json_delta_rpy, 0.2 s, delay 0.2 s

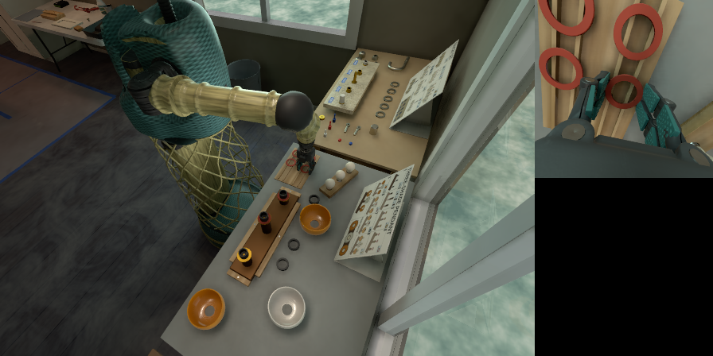R 532 101 27, 0 0 -100, 100 -6 0, 55. Base. Camera 828 -752 1144, -33 51 -80, 90 43 -10

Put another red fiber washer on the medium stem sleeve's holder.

{"arm": {"position": {"x": -0.4, "y": -2.1, "z": 6.0}, "grip": 0.40}}
